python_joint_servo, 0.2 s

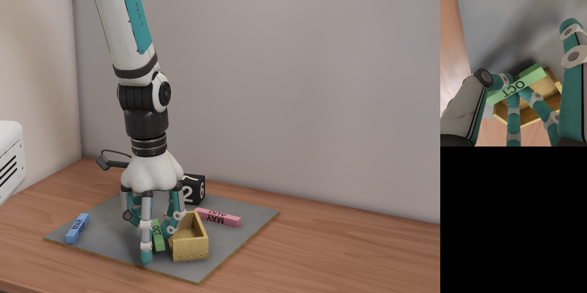R joints 24 48 112 -10 18 58, 489 -208 41, 1 -7 -100, 30 -95 7, 13, tips 0 -15 146, 91 -29 145, 8 12 146, -8 12 146, -90 -29 145. Torso joints 764. Base. Camera -652 -427 618, 94 9 -34, 10 -100 1
arm.servo_j([0.423, 0.838, 1.949, -0.173, 0.318, 1.010])
arm.gripper.move(0.013)
arm.move_thumb(0.000, -0.015, 0.146)
arm.move_index(0.091, -0.029, 0.145)
arm.move_middle(0.008, 0.012, 0.146)
arm.move_ring(-0.008, 0.012, 0.146)
arm.move_little(-0.090, -0.029, 0.145)
torso.move(0.764)
base.move(0.000, 0.000, 0.000)

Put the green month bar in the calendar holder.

arm.servo_j([0.440, 0.862, 1.919, -0.168, 0.323, 0.979])
arm.gripper.move(0.000)
arm.move_thumb(0.000, -0.004, 0.140)
arm.move_index(0.090, -0.029, 0.145)
arm.move_middle(0.005, 0.004, 0.141)
arm.move_ring(-0.005, 0.003, 0.141)
arm.move_little(-0.089, -0.029, 0.145)
